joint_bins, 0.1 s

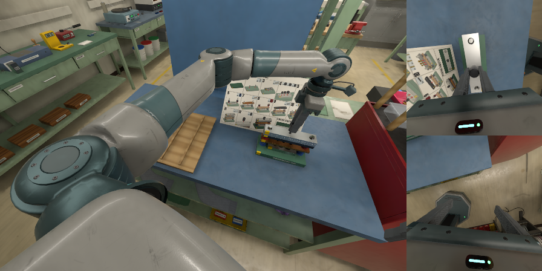R joints 68 54 -50 133 -84 115 -104, 439 -284 233, 0 0 -100, 0 -100 0, 128. L joints 88 18 -85 75 -93 93 -10, 705 79 174, 0 0 -100, -91 -41 0, 26. Torso joints 734. Base. Head 42 48. Camera 115 51 637, 49 45 -75, 67 -74 0

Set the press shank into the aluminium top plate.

128 128 128 128 128 128 128 255 127 128 128 128 127 127 128 1 128 128 128 128 128 128
